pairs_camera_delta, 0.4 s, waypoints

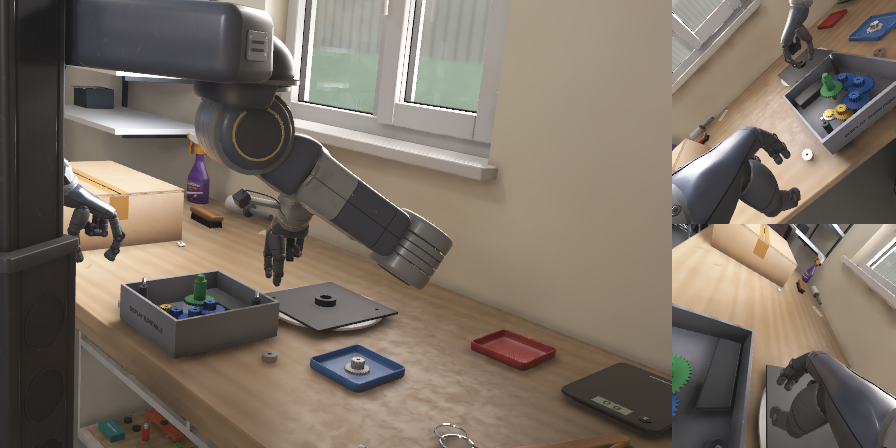R -118 100 1413, -10 97 23, -23 -25 94, 30, tips 15 25 124, 24 70 125, 6 70 125, -10 40 65, -21 39 59. L -457 57 1377, -9 97 23, -80 6 -59, 42, tips 15 -18 125, 24 -76 126, 6 -75 126, -10 -41 66, -22 -39 60. Base. Camera 523, 9 -97 -23

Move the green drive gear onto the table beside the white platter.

R: position x=-85 y=-11 z=-54 rotation rx=-0.4 ry=+2.3 rz=+0.1 grip=+3 thumb thumb_x=+0 thumb_y=-3 thumb_z=+0 index index_x=+0 index_y=+0 index_z=+0 middle middle_x=+0 middle_y=+0 middle_z=+0 ring ring_x=+0 ring_y=+1 ring_z=+1 little little_x=+1 little_y=+1 little_z=+0 | L: position x=-1 y=+0 z=+0 grip=-1 thumb thumb_x=+0 thumb_y=+0 thumb_z=+0 index index_x=+1 index_y=+0 index_z=+0 middle middle_x=+0 middle_y=+0 middle_z=+0 ring ring_x=+0 ring_y=+0 ring_z=+0 little little_x=+0 little_y=+0 little_z=+0 | base forward=+0 left=+0 turn_left=+0.0
